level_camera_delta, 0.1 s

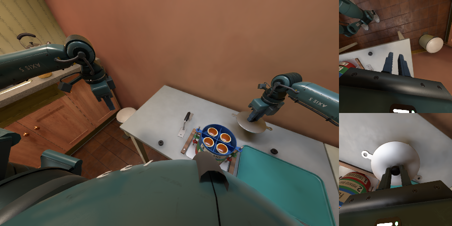R 413 438 346, 1 100 0, 99 -1 15, 24. L -239 325 326, 0 100 -1, -53 1 85, 15. Base. Head 16 49. Camera 562, 0 75 66, 100 0 0

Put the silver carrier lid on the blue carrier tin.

R467462481499500501494 B500500500
